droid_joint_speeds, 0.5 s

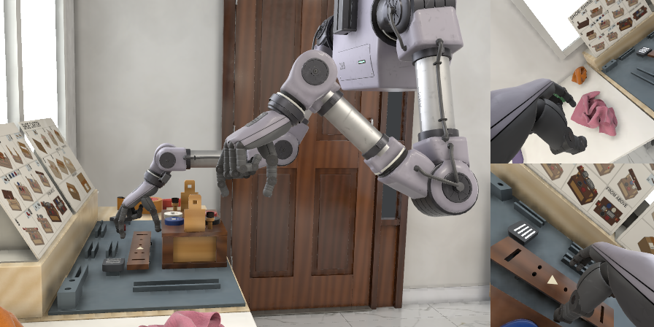R joints 22 1 67 1 -61 0, 582 -279 79, -14 0 -99, 99 0 -14, 82, tips 15 -2 125, 25 96 126, 5 95 125, -11 40 66, -27 38 59. L joints -8 15 142 11 -96 12, 380 300 294, 0 0 -100, -100 0 0, 38, tips 15 -10 124, 24 -82 125, 5 -44 74, -11 -40 66, -27 -38 59. Torso joints 584. Base. Camera 522 1129 438, -16 -98 -12, -99 16 2

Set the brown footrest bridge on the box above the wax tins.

[0.01, 0.00, -0.06, 0.00, 0.05, 0.00, 0.21, 0.000, 0.009, 0.000, 0.000, -0.008, 0.000, 0.000, -0.010, 0.000, 0.000, 0.000, 0.000, 0.000, 0.000, 0.000, 0.00, 0.00, 0.00, 0.00, 0.00, 0.00, 0.60, 0.000, 0.000, 0.000, 0.000, 0.000, 0.000, 0.000, 0.000, 0.000, 0.000, 0.000, 0.000, 0.000, 0.000, 0.000, 0.000, 0.000, 0.000, 0.000]
